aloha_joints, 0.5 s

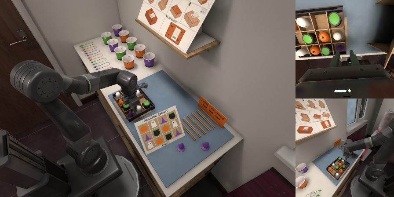R joints -25 10 108 0 62 25, 381 77 127, 0 0 -100, 0 -100 0, 31. Torso joints 373. Base. Camera 184 -447 883, 31 55 -78, 84 -54 -4
[-0.431, 0.183, 1.879, 0.005, 1.078, 0.428, 0.29, 0.373, 0.000, 0.000, 0.000]

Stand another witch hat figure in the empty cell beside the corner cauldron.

[-0.118, 0.172, 1.717, 0.002, 1.253, 0.118, 0.41, 0.373, 0.000, 0.000, 0.000]
